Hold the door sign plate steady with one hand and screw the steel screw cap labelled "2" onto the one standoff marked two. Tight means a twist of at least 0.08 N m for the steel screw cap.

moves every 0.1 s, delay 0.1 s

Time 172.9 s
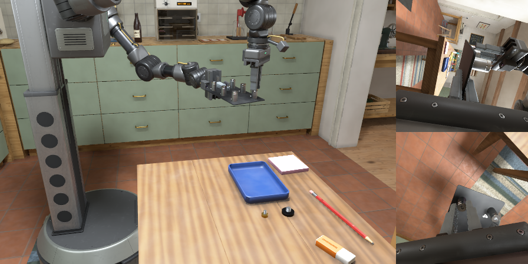C523 R549569495500600502442501419018e497484465 L528576516544501410500400499003e444576612

R498501501500559501500
R499501501500559501500e500498501
R499501501500559501500e500499501
R499500501500558501500e499495501
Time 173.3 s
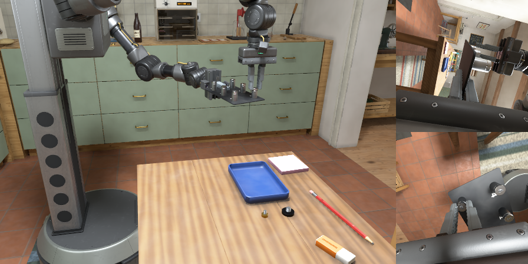C523 R548569495500600501401500488018e497484465 L528576516545501411500400499003e444576612

R499500501500559501500
R499501501500559501500e500498501
R499501500500559501500e499498499
R499500500500558501500e499496500
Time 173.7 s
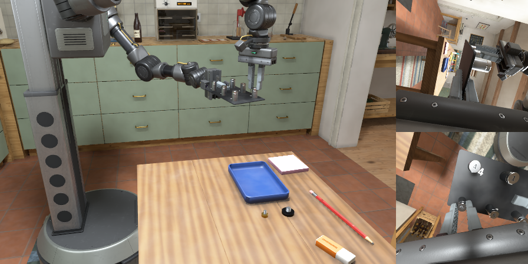C523 R548569495500600501424499565018e497484466 L528576516545501411500400499003e444576611

R499501500500558501500
R499501501500558500500e500499500
R499501501500558500500
R499500500500555500515
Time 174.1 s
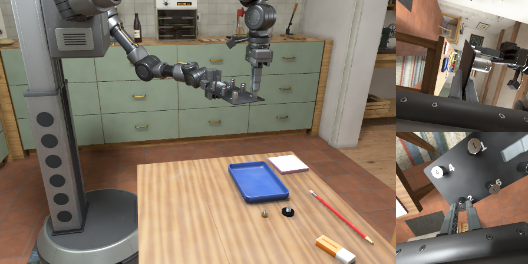C523 R548569495500600501497499600018e497485466 L528576516545501411501400499003e444576611

R499501500500537501510
R500501500500517500500
R500501500500504500500
hold
